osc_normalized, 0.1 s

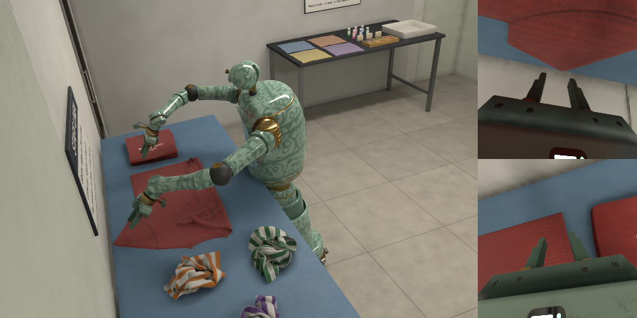R 685 -152 926, 52 5 -85, 10 -99 1, 44. L 743 344 872, 68 9 -72, -13 99 1, 43. Base. Camera 445 1824 1986, -11 -85 -51, -98 19 -9

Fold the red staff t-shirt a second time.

[0.089, 0.033, -0.080, -0.001, -0.045, 0.010, 0.20, 0.032, 0.005, -0.020, 0.000, -0.005, 0.000, 0.22, 0.000, 0.000, 0.000]
